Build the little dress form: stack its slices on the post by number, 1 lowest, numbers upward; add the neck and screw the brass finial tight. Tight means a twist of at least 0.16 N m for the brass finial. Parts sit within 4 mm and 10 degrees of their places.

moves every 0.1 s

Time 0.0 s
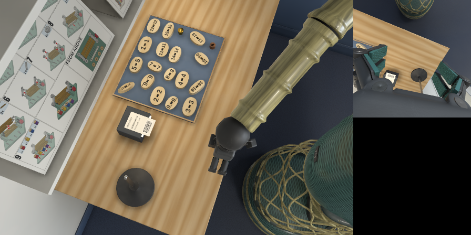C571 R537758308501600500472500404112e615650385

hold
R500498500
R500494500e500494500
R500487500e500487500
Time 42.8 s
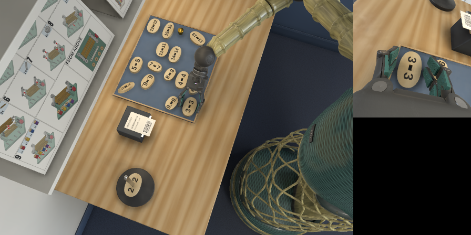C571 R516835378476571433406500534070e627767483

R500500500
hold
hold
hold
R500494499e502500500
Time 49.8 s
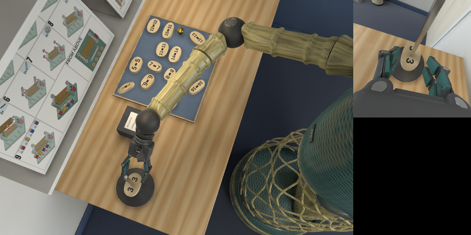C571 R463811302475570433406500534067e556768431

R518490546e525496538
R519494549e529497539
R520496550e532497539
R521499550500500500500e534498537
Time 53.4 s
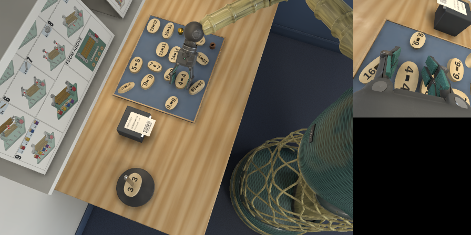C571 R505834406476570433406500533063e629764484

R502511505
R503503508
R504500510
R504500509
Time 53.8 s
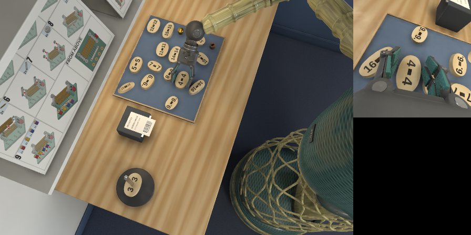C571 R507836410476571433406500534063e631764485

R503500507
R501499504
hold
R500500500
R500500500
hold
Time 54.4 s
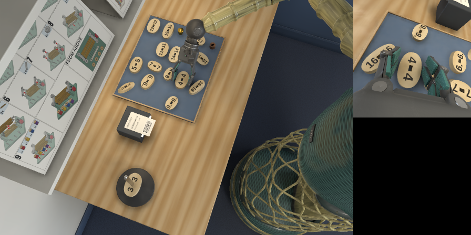C571 R507836411476571433406500534063e632764485

R500499500500500500484
hold
R500500499
hold
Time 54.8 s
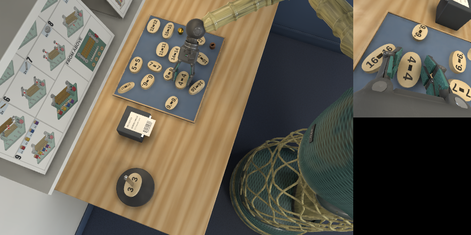C571 R507836411476571433406500534056e632764485

R500498499e501503499
R500488499
R499477497
R496465489
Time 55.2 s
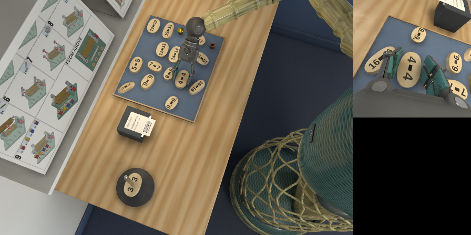C571 R507831411476571433406500534056e632762486

R493461479
R488464468
R484470460e475500494
R482473456e470502491
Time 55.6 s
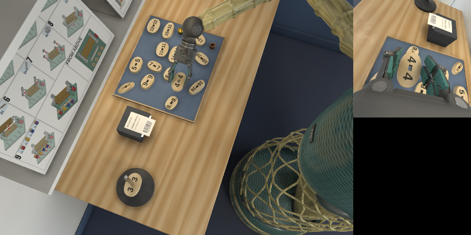C571 R502816399476571433406500534056e625759485

R482473456e470500491
R483473456e469499490
R483473456e468499489
R483473456e466498487
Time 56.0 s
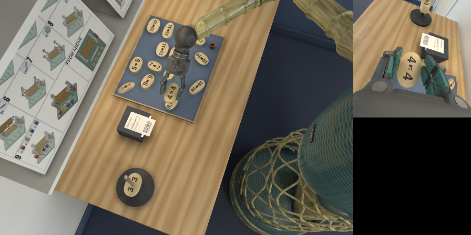C571 R495804380476571433406500534056e611759480

R483473456
R483473456
R482473455
R483474455e463496480
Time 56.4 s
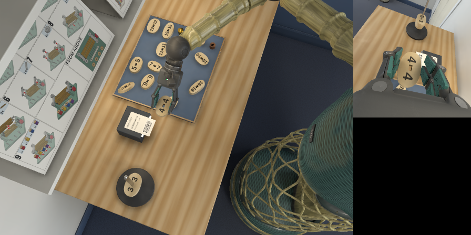C571 R487793361477571433406500533056e595756474

R483473456e464495479
R483473456e464493478
R483473456e464490477
R483474456e464490475
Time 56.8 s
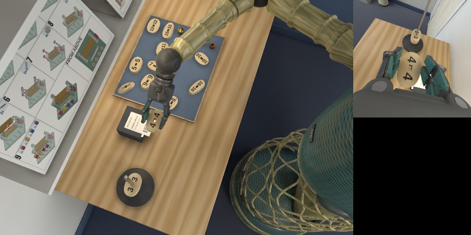C571 R480782342477571433406500533056e579753464

R483473457500501501500e465490473
R483473456
R483473455
R482474456
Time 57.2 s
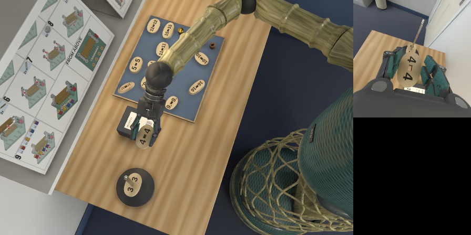C571 R472771323476571434406500534056e563748451

R483475456
R483480454e469491463
R482486452
R482493453
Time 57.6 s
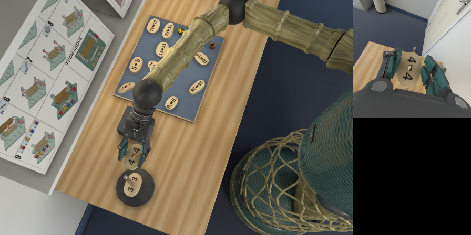C571 R464762303476571434406500534056e550742435

R484497458
R489502471
R493505484
R497505494499500500500
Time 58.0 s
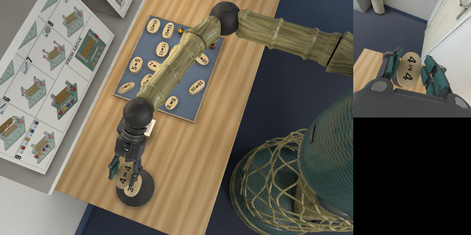C571 R459762290476571434406500534056e543741424

R499504498
hold
hold
hold
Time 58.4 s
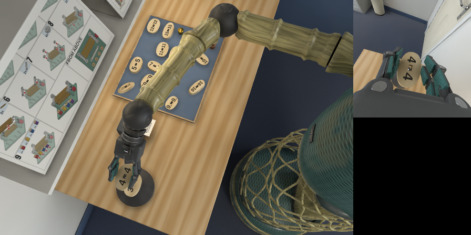C571 R459763289476571433406500534056e543741423

hold
hold
R500500501
hold
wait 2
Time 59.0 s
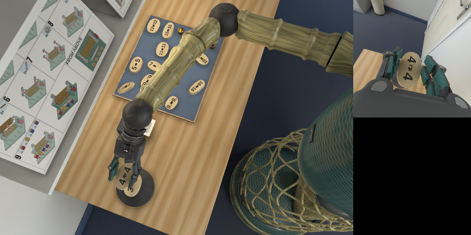C571 R459763290476571433406500534056e543742424

R499504499
R499508499
R499510499
R500510500
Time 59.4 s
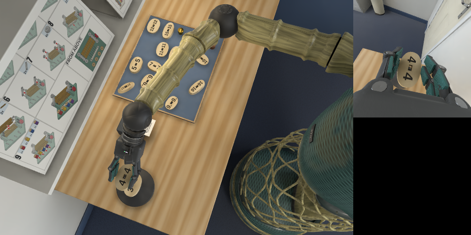C571 R458767289476570433406500534056e543743423

R500509500
R500509500
R500516500e502511499
R500525500e504516500
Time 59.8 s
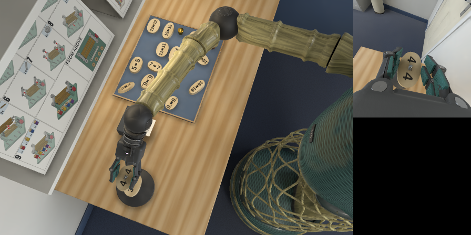C571 R458773289476571433406500534056e543746423

R500534500e505520500
R500539500e505521499
R500543500e506523498
R500543500e506522498
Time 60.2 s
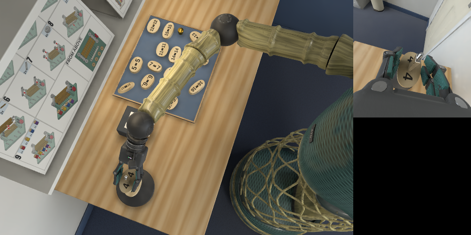C571 R458790289476571433406500534056e546755423

R500543500e506522497
R500542500e506522496
R500539500e506520496
R499535500e505517496
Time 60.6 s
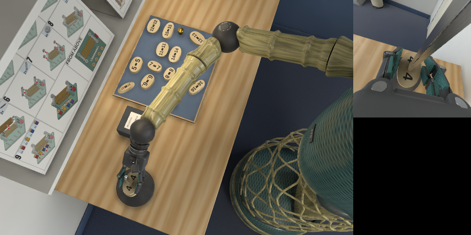C571 R458807289476570433406500534056e548764421

R499525500e503512497
R500515501e502507499
R500508501e501504499
R499504500
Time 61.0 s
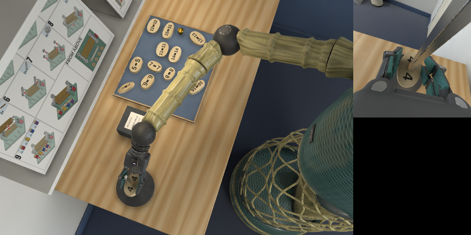C571 R458813289476570433406500534056e549768420

hold
hold
R499501500500500501510
hold
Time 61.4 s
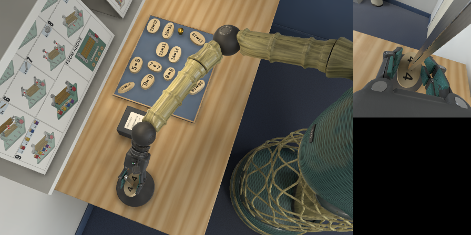C571 R458814289475570433406499534059e549768420

hold
hold
R503497505
R506493514
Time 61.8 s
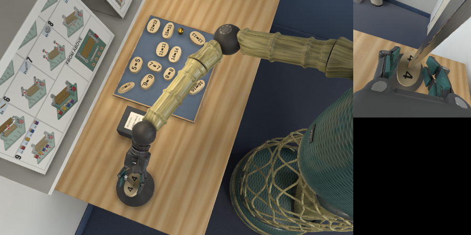C571 R459813291475570433406499534066e550768421

R509489526
R512485534
R512485540e518493533
R510488544e521496533
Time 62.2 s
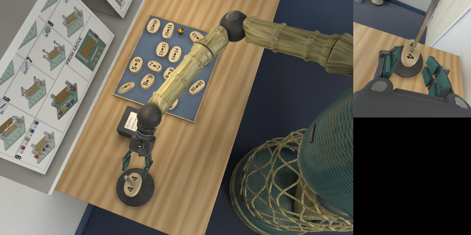C571 R464807306475570433406499534066e556765433

R505493548500500499500e522497532
R501497551e522497530
R497500553e522498527
R495502553e521499524
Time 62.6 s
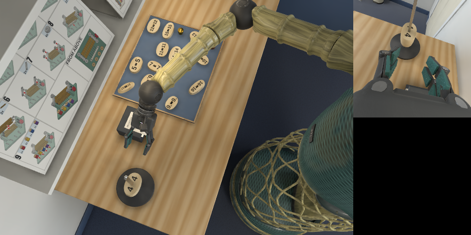C571 R463806328475570433406500535066e565764446

R495504553e521500522
R495504552e520500520
R494503553e519500518
R494504553e518499517
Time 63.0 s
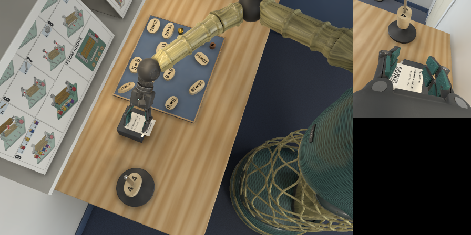C571 R461808351476570433406500534066e574764455

R494504553e516499515
R495503553e516499514
R495504552e514499512
R494505553501500500500e513498511
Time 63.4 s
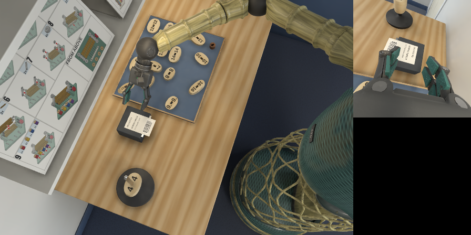C571 R459809374476570433406500534066e581763462

R494507552e510500508
R495509552
R495511551
R495513551
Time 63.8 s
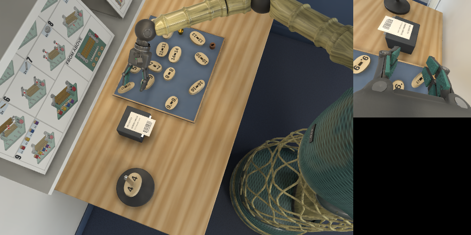C571 R456814397476570433406500534066e586763465

R494514550
R494515550
R495515548
R496515545
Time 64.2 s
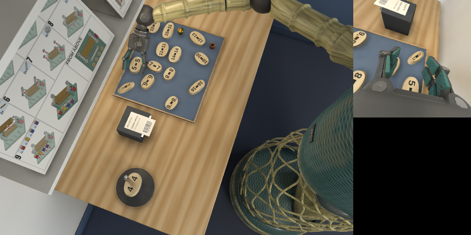C571 R454820419476570433406500534066e587764466

R496513537
R497510527
R498506518501499500500
R499503512
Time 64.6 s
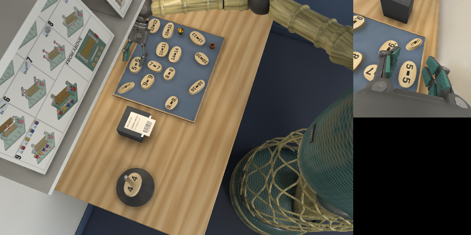C571 R453824430476571433406500533066e586765464

R499502507
R499501503
R499500502
R500500502
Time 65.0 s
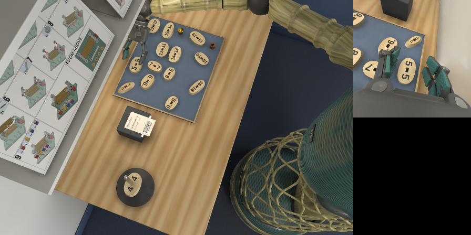C571 R453825432476571433406500533066e585764464

hold
R500500500
hold
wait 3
R500499499
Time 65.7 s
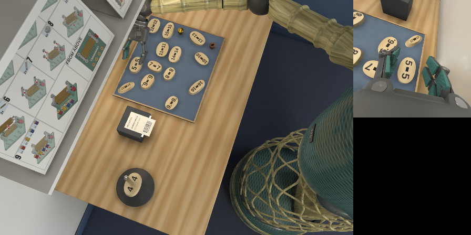C571 R453825432476571433406500533066e585764464

R500499498
hold
hold
hold
R501507498e501507497
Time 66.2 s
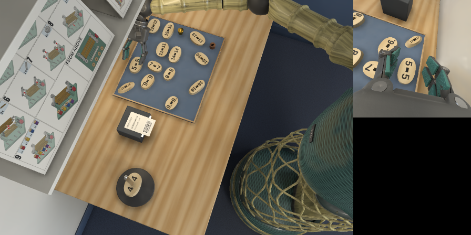C571 R453825432476571433406500533066e585764464

R501515497500501500500
R501520497
R500518499
R500513499
